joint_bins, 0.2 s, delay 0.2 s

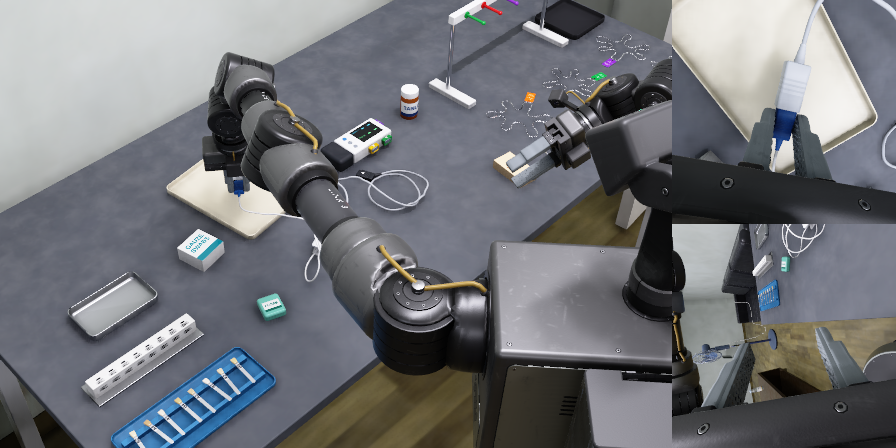R joints 90 11 -96 70 -34 51 -48, 543 97 217, -40 81 -43, 44 -25 -87, 60. L joints 90 37 -117 23 -68 24 -86, 648 597 64, 17 3 -98, 19 -98 0, 19. Torso joints 694. Camera -678 279 1262, 72 7 -70, 9 -100 -1

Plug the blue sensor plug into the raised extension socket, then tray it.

128 128 128 128 128 129 128 139 124 126 119 127 138 135 138 0 128
